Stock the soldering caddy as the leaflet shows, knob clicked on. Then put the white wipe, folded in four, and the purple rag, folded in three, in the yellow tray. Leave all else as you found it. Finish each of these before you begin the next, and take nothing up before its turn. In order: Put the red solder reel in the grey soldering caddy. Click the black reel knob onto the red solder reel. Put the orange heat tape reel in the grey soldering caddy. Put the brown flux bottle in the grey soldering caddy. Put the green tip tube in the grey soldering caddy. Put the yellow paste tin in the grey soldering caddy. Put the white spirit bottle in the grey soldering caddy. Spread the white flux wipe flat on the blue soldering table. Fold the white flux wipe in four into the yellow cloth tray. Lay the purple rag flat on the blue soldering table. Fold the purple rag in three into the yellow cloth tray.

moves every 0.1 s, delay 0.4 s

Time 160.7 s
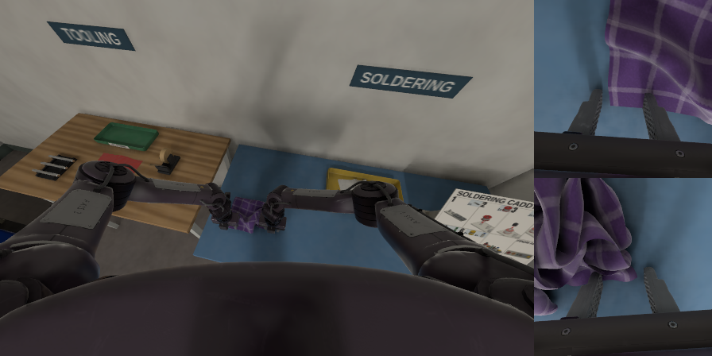C557 R504708314500600501598500481046e563594294 L454708318500600500599500484045e411579298 E500557

L497502499500500501493
L500502498500500501495
hold
hold
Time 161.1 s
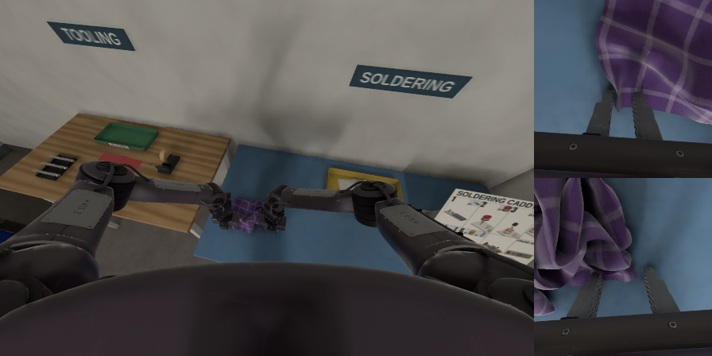C557 R504708314500600500598501482046e562594294 L455708318501600500599499484014e411579298 E500557

R503502498500500499490
R504502498500500499492
R503502498500500499495
L499502498500500500500
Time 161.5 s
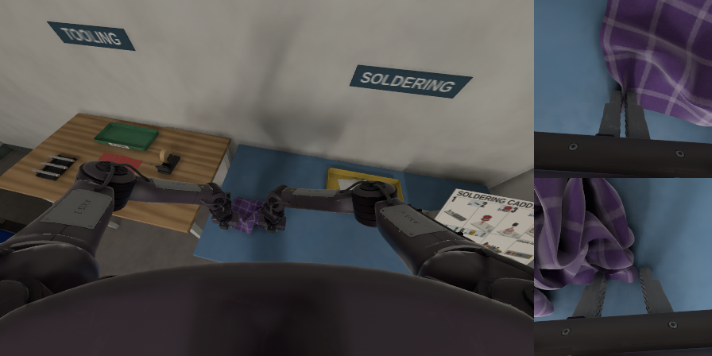C557 R504708314499600500598501482031e562594294 L454708318500600500599500485012e412579298 E500557

hold
hold
hold
hold
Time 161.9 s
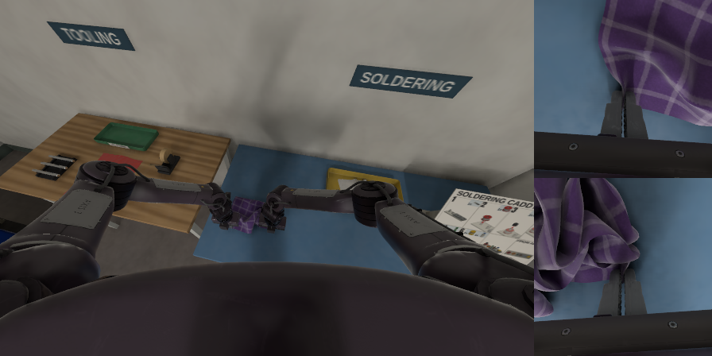C557 R504708314500600501598500482004e562594294 L455708318500600500599500484002e412579298 E500557

hold
R501501498 L499501498
R501499498 L499499498
R501498498 L499498499
R502495500 L499496499
R506486507500498500500e506489507 L498489501501498500500
R511476514501496500500e512483511 L496481504501497500500
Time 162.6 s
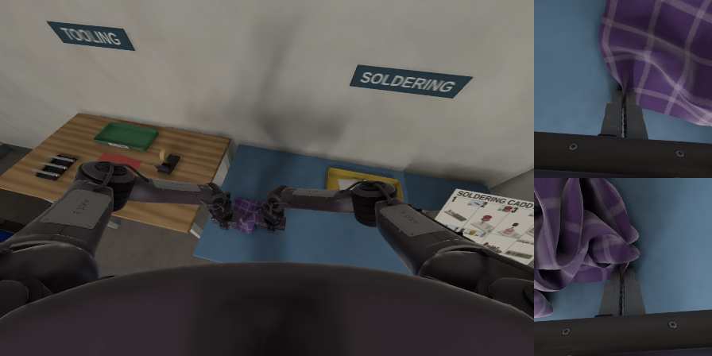C557 R504708314500600501598500482002e562594294 L455707317500600500599500484002e411579298 E500557

R513468518502495500500e516480512 L493472507501495500500
R515465520502494500500 L491465509501494500500
R516463522502493500500 L490462510502494499500
R516463522502493500500 L489462510502493499500e482476496
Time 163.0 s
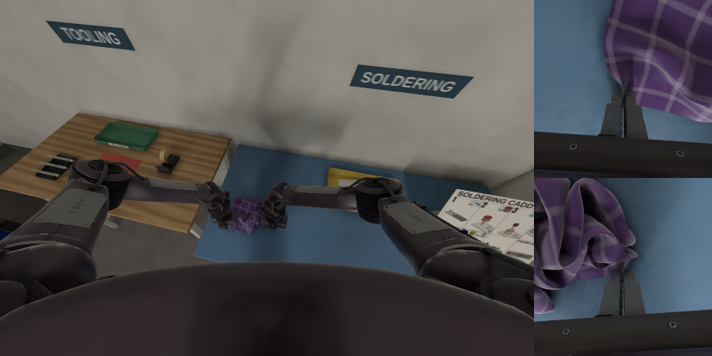C557 R506703316500600501599500484002e564592295 L454704318500600501599500486002e410578298 E500557

R516464522502493500500 L490462510501493500500
R515465523502494500500 L491462512501493500500
R514466527502493500500 L493463514502493499500
R513467529502493499500 L494464516502492499500
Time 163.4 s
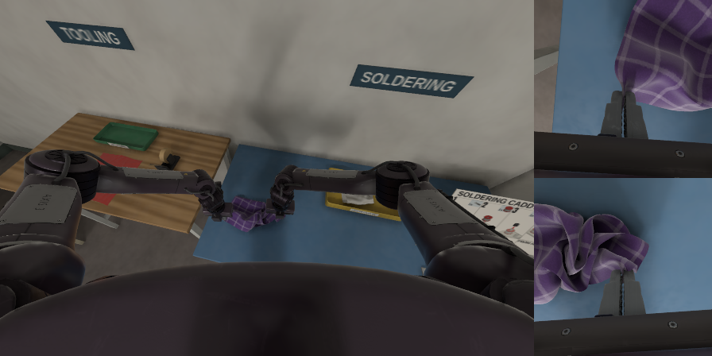C557 R513688325500600504600500493002e573583299 L449689322501600503600499495002e401569296 E500557

R511469531503493499500 L496464518502491499500
R509471533503493499500 L498465520503491499500
R509473535503493499500 L501467522503491498500
R507474537504492500500 L503467525503491498500
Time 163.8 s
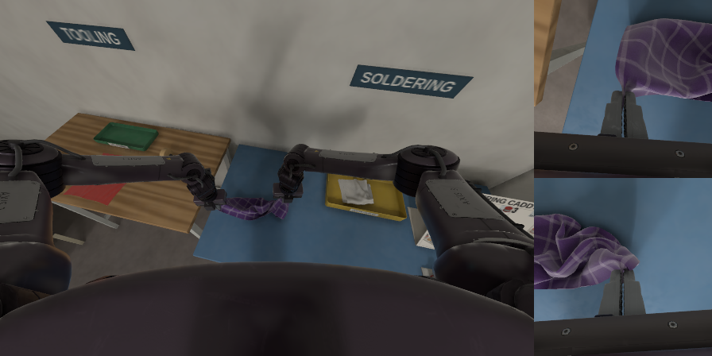C557 R519673336499600507600500504002e579573302 L446673328502600506600498506002e393559293 E500557

R506476537504492500500 L504467526504491498500e505485506
R506476537504493499500 L504468525504491499500e506486506
R507475537504493499500 L503468525503491499500
R507474538504493500500 L503472523503491498500
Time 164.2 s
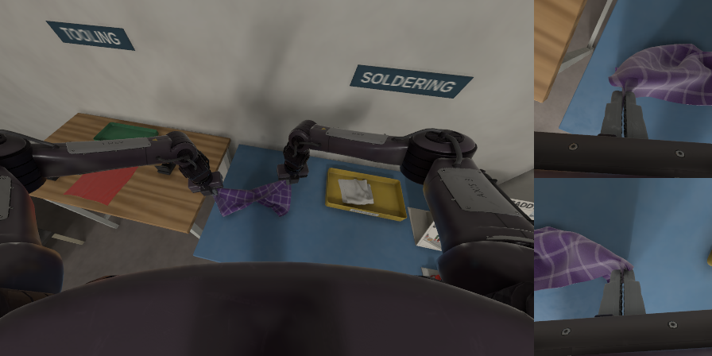C557 R523660352500599512599499515002e580565304 L445658338504599511598494519002e390553292 E500557

R507475537504493500500 L503491517501492499500
R506476536504493500500 L503511509499495500500
R506484535503493500500 L505521497498498501500
R506494530501494499500 L507522487498499501500
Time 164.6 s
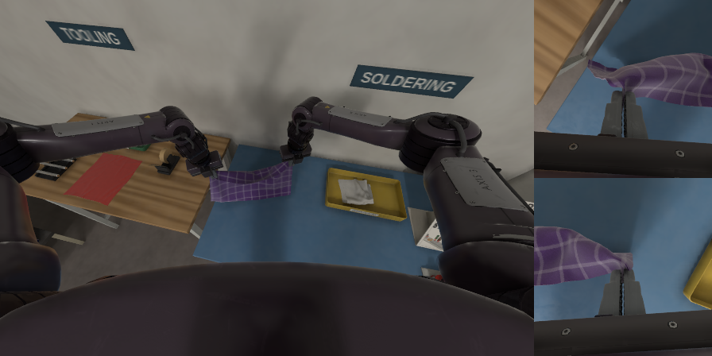C557 R525650369499599517597497526002e577558307 L446644349504599516594491532002e391547293 E500557

R506511512499496499500 L508521480498500501500
R505525493497499499500 L509520476498500502500
R508528480497500499500 L510519475497500503500
R510524476498500499500 L512519475497499503500
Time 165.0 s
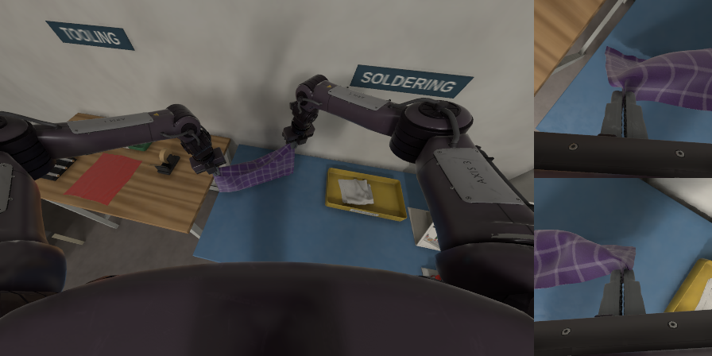C557 R528642385497598521593496535002e570553309 L448649352503599515592492538002e395549296 E500557

R513522474499500498500 L512520475497499504500
R513523472499500497500 L511520475497500504500e516509509
R512522472499501496500 L510519476497500504500
R511522472499501496500 L510519476497499503500
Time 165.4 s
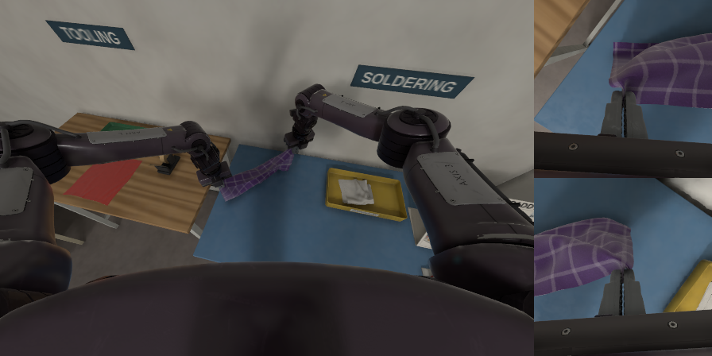C557 R531652382498599517593495538002e566557309 L452658342500599511592496539002e398554297 E500557

R511522472499500496500 L510520475497499503500
R511522471499500496500 L510520475497500503500
R511522472499500496500 L510520476497500504500
R512522473499501496500 L510520476497500504500
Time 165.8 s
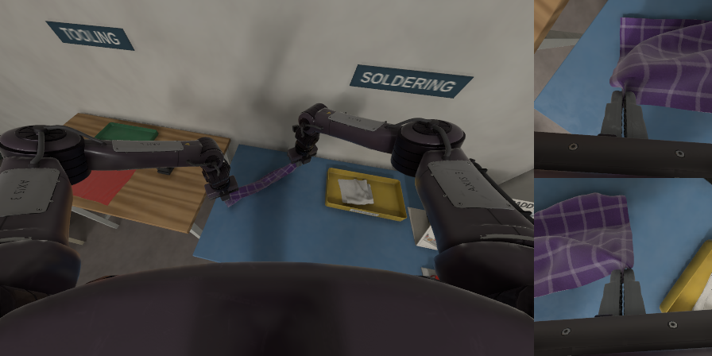C557 R535661373502599515593492537002e574561307 L456666333495600507592502539002e402558300 E500557

R512523472499501496500e504508496 L510519475497500504500
R511522472500500496500 L510519475497500504500
R511522472500500496500 L510520476497500503500
R511522473499500496500 L510520475497500503500
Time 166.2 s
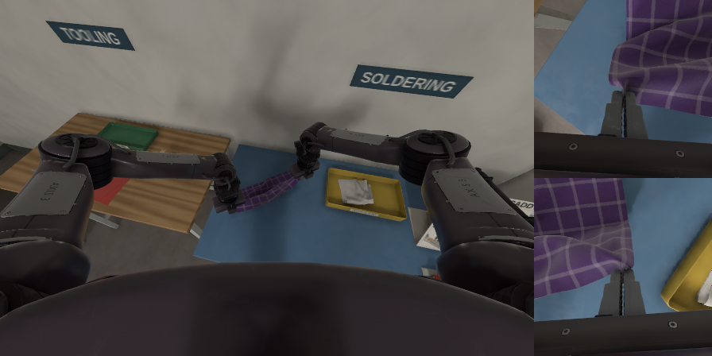C557 R540672360509599514592486537002e579566304 L461676322489599501591510540002e409564302 E500557

R510522473499500496500 L510519475497500504500
R511522473499500496500 L509519476497500504500
R511522472499500496500 L509519476497500503500
R511521472500500496500 L510519475497500503500
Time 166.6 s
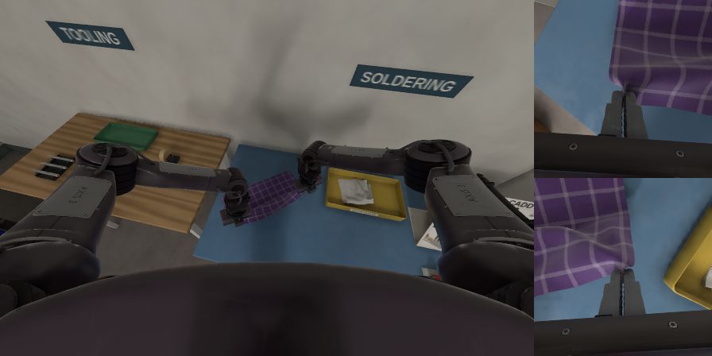C557 R545682348515598513591481536002e582569302 L465685311484599497591516539002e416572303 E500557

R511521472500500495500 L510519475497500505500
R510520475500500495500 L509517477497500505500
R506512484 L506509486498500503500
L502502495
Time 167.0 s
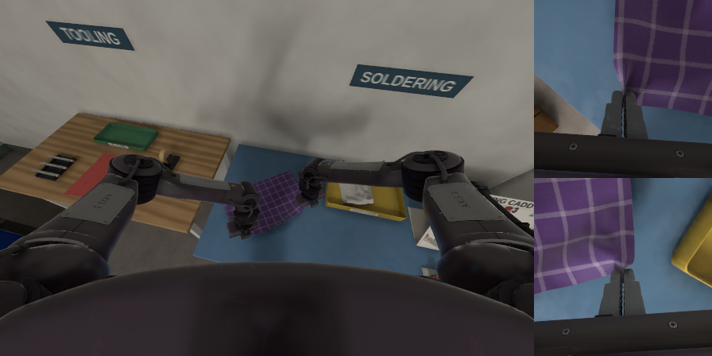C557 R549692336521597511590476537002e583574299 L469694301478597492590523538002e425580302 E500557

L499500499
hold
hold
hold
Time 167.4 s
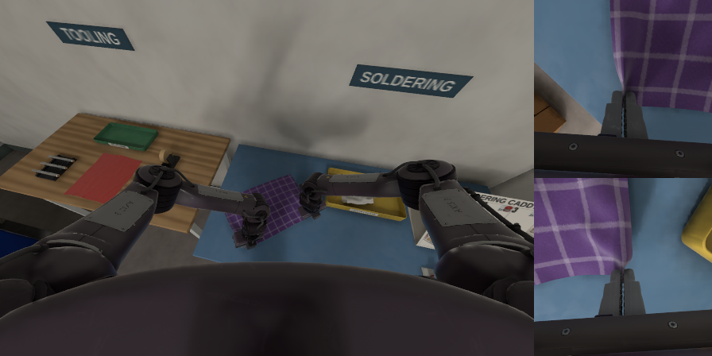C557 R553699328526596512589472537002e583579297 L472700294473596489588529537002e434587300 E500557

hold
hold
hold
R504505489502500495500 L503504490499500504500
R508510479503500491500 L507509481497500508500
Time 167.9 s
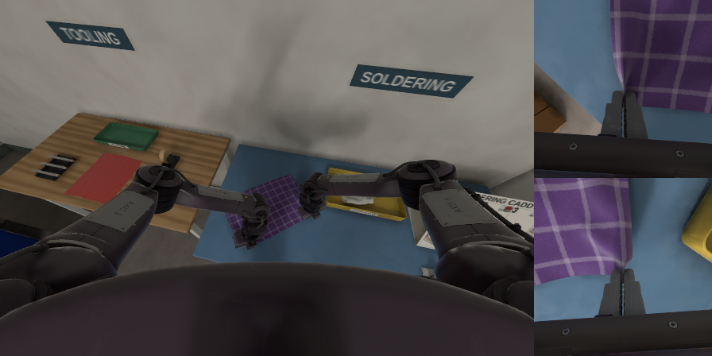C557 R553699328526596511589472537002e583579297 L472700293473596488588529537002e434587300 E500557

R509511475504500490500 L509510477496500510500
R508508478504500490534 L508507480496500509534
R505505486503500493500 L505503488498500506500
hold
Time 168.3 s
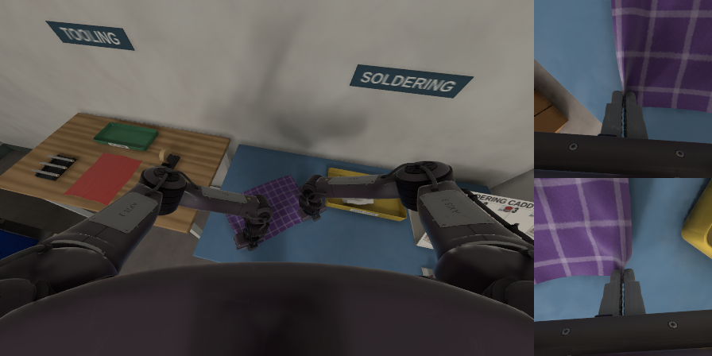C557 R554701325530594513587467536002e583580297 L474701291469594487587533537002e437588299 E500557

hold
R499499499
hold
hold
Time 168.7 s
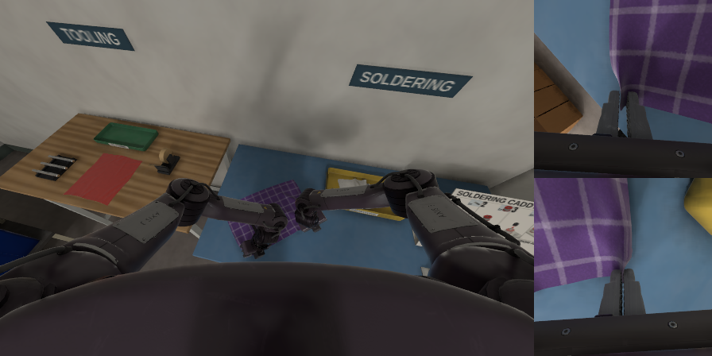C557 R556704318540590517583456534002e578585296 L476704285459590483583544535015e449594296 E500557

R500499499
R499497499500500501500 L500498499500500499500
R496489498499500504500 L502490500501500496500e491491508
R493478497497500507500 L505479502503500493500
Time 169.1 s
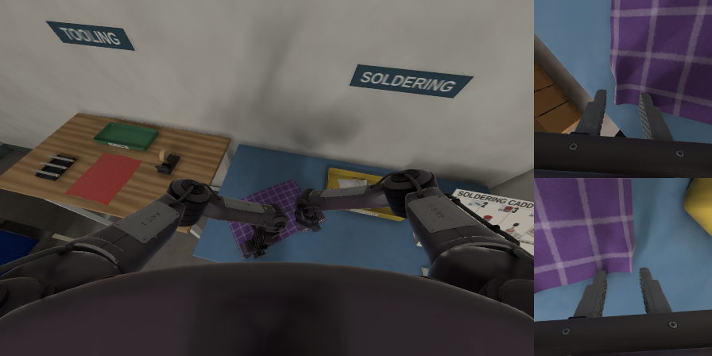C557 R557704318541590517583456534036e579585296 L476704285459590483583544535036e450594295 E500557

R490469496495500510500 L508470504505500490500
R489465495495500511500 L510465504505500488500
R489468495496500510500 L509468503504500489500
R492475495496500508500 L507475502504500491500
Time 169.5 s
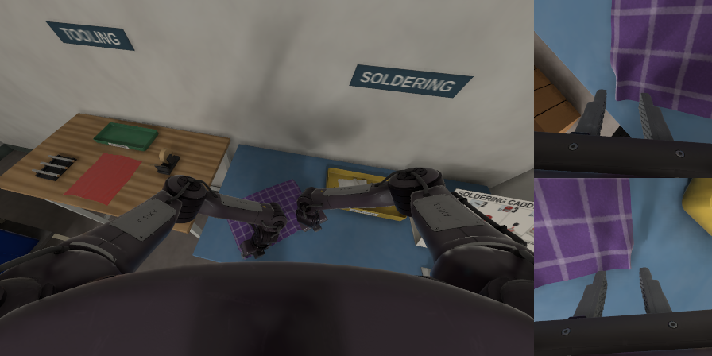C557 R556701318537592516585460535036e581584296 L477701285463591484584540536036e447592297 E500557

R495486497498500505500 L503486500
hold
hold
L500500500
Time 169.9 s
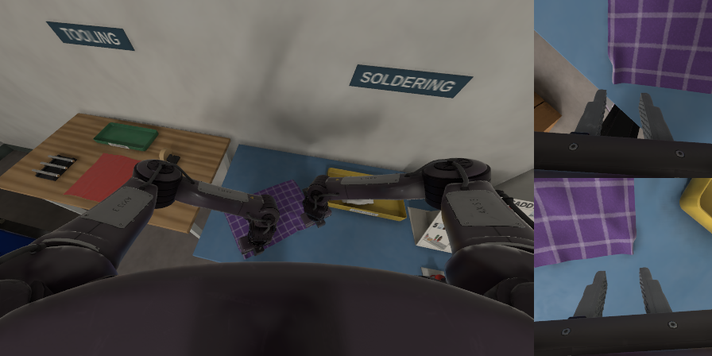C557 R552687316522597510590476537036e592574295 L481687287478597491589524538036e435584302 E500557

hold
hold
hold
L498500499
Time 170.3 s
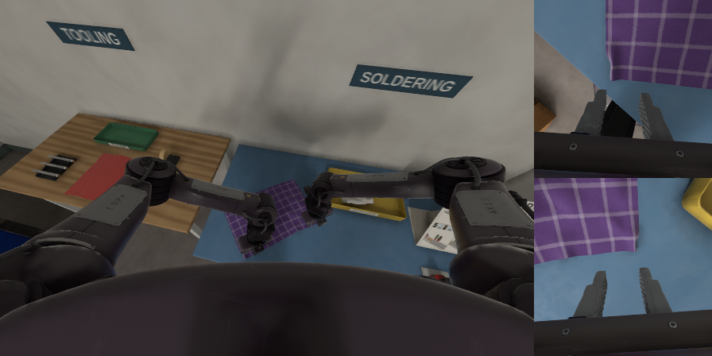C557 R551685316519598509590479537036e595572294 L482685287480598492590521538036e432582303 E500557

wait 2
L499500499
hold
B501499496
B502497484
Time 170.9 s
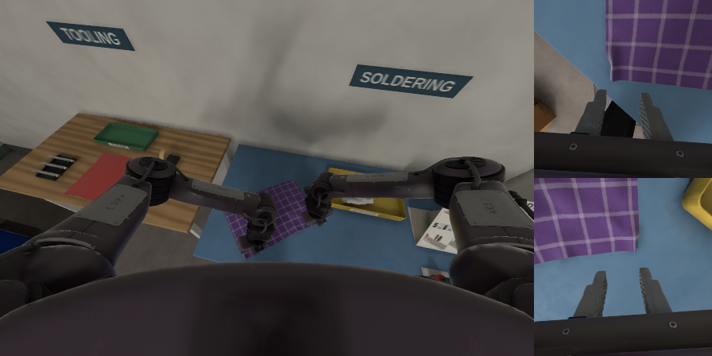C557 R551685316519598509590479537036e595572294 L482685287480598492590521538036e432582303 E500557

R500499499 B503494467
B504491451
L503499499500500500500 B505489441
B506488436
B506488435
B505489440
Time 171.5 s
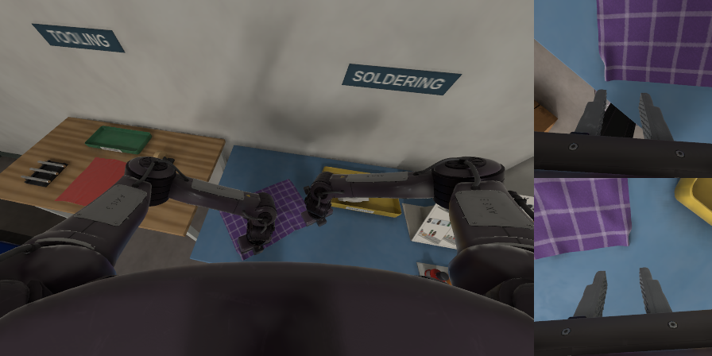C557 R552685316520598509590478537036e596572294 L482685287481598492590521538036e433582303 E500557

B504491451
B503493465
B502497481
hold
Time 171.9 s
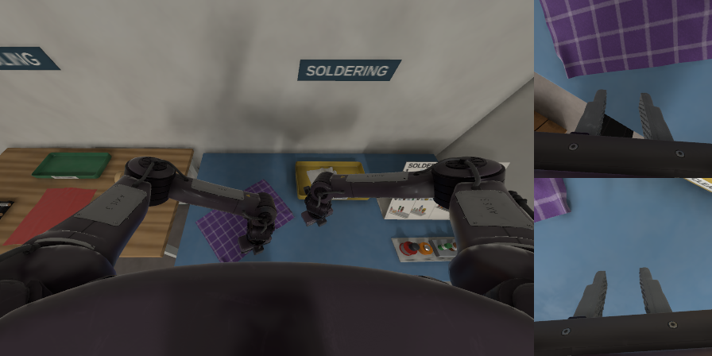C557 R551685316519598509590479537036e597572291 L482685287481598492590521538036e434582304 E500557

hold
hold
hold
hold
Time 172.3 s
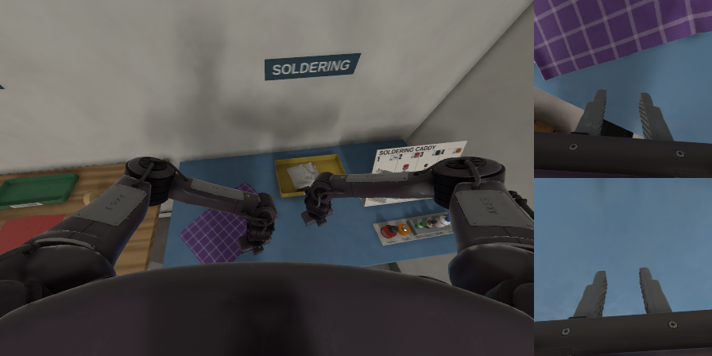C557 R550685316519598509590479537036e594572294 L481685287480598492590521538036e430582303 E500557

R496498498500506501510 L499498502500499500510
R490497498500512501500 L495498506
R485498497500516501500 L493498510501499499500
R484499496500518501500 L492499512501498498500
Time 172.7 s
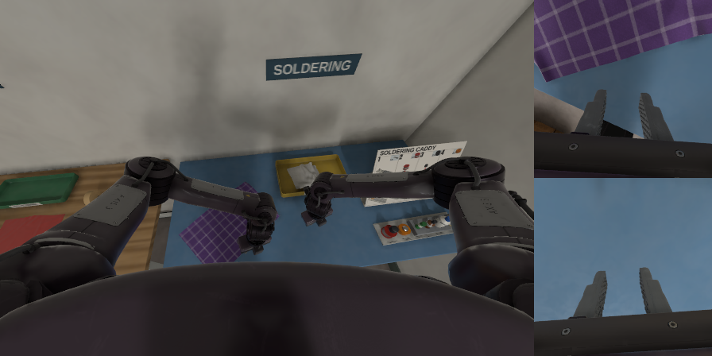C557 R551685316520598509590479537036e596572294 L482685287481598492590521538036e432582303 E500557

R485499496499518501500 L491500513501497498500
R485500496500518501500 L491500515
R485500497500519501500 L492499516501498499500
R485499497500519502500 L491499516501497499500
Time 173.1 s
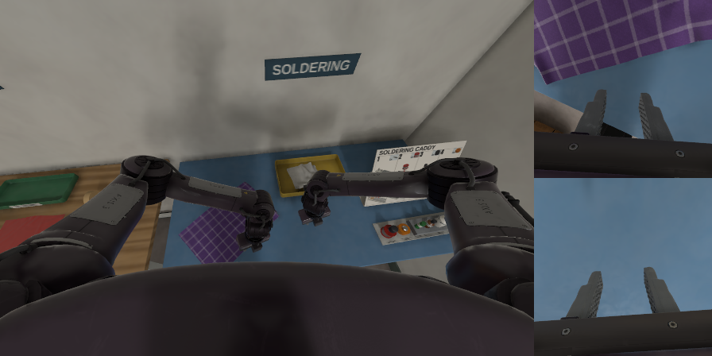C557 R547685315519598506595480523046e592574294 L480685290481598492590520539036e429581303 E500557

R485499497500518502500 L491500515500497499500
R485500497501518501500 L491500515500498498500
R485500497501518501500 L491499515501498498500
R485499496500518502500 L491499515501497499500
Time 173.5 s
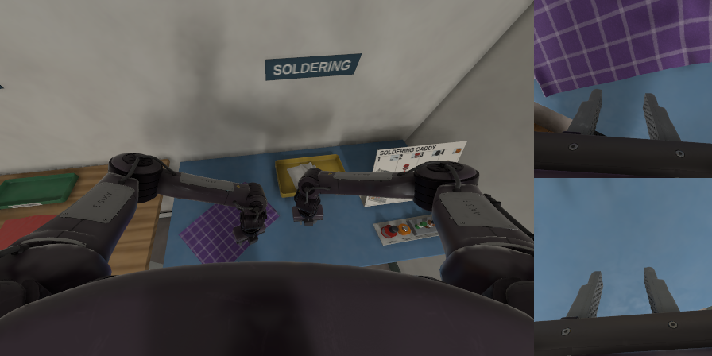C557 R541685314518598500598482495046e589578295 L477685297484598493589518543046e425579303 E500557

R484499497501519502500 L492499515501497499500
R485500497501519501500 L492499515501497499500
R485500497501518501500 L491500516501497499500
R485499497501518501500 L491500515501498498500
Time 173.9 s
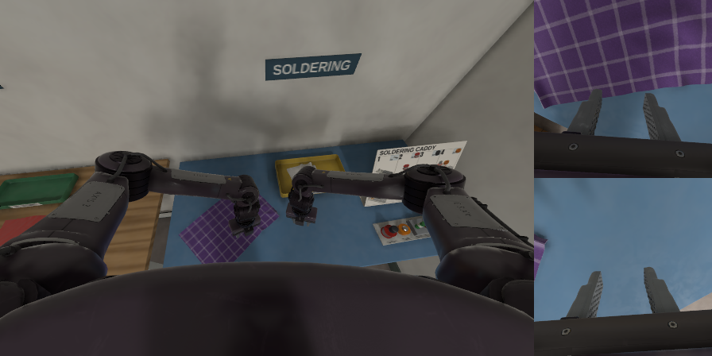C557 R535685313515599496593484468046e585581295 L473685304486599492587516546046e421577303 E500557

R486499497501518501500 L491499515501498498500
R485499498501518502500 L491499515501497499500
R485500497501518502500 L492499515501497499500
R485500498501518501500 L492500516501498499500
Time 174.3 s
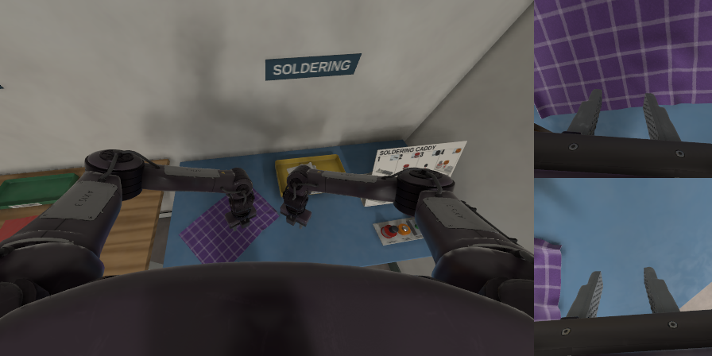C557 R528685312511599493581487442046e582584295 L470685311488599493585514550046e418575302 E500557

R485500498501519501500 L492500516501498499500
R485499498502519501500 L492499515501497499500
R486499497502518500500 L492499515501497499500
R485499497501518501500e491503501 L492499515501498499500
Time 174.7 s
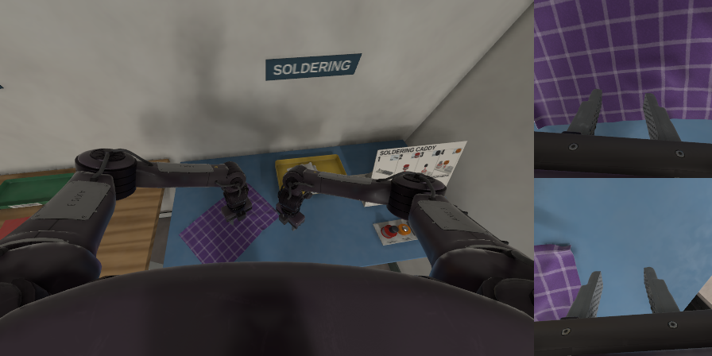C557 R521685312507599492562489422046e580587294 L466685318490599494583511554046e415574302 E500557

R485500497501518501500 L492499515501498498500
R486499499502518500500 L491499516502497498500
R486500498502518500500 L491499515
R486499498502519501500 L492499515501498499500e503496503
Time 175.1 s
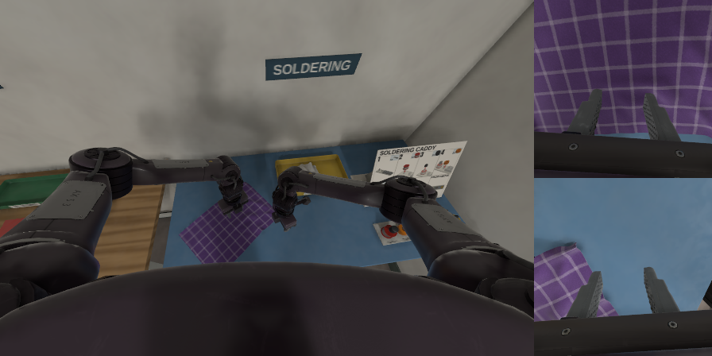C557 R515685311504600493537492408046e577590293 L462685326492600494582510557046e414573302 E500557

R486500497501519501500 L493499515501497499500
R486499498501518500500 L492499515501497499500
R486499498502518500500 L492499515501498499500
R486500498502518500500 L491499516501498499500
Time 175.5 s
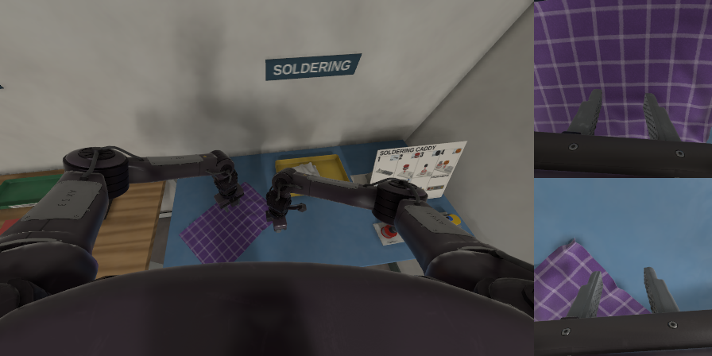C557 R508685311501600494510494401046e574592292 L459685333495600496580507560046e412572301 E500557

R486500498501518500500 L492499516502497499500
R487499498501518500500 L492499515501497499500
R486499498502518500500 L492499514501497499500
R487500498502519499500 L493499514501498499500
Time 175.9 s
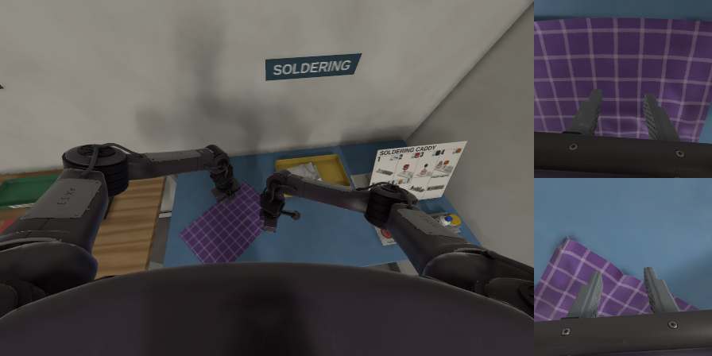C557 R502685310500600496482496402046e570595291 L455685340496600497577505563046e413571302 E500557

R488500497501519499500 L493500513501498499500
R489501498501518500500 L494502511501498499500
R493505498501516500500 L497504506501498499500
R497506498501513499500 L500505502
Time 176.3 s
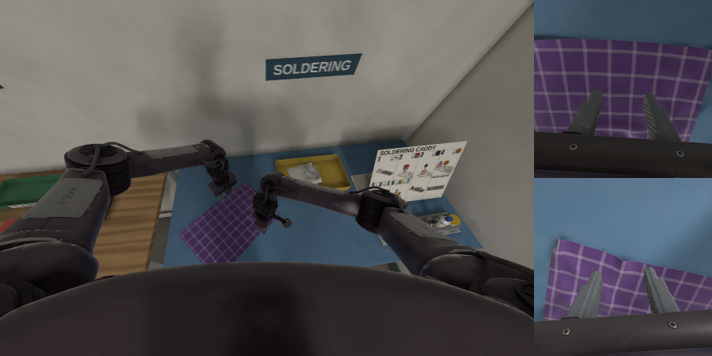C557 R496685310499600498455498411046e565598289 L451685347498600498575502567046e414571302 E500557

R500503499501508499500 L500503500501499500500
hold
hold
R501500499
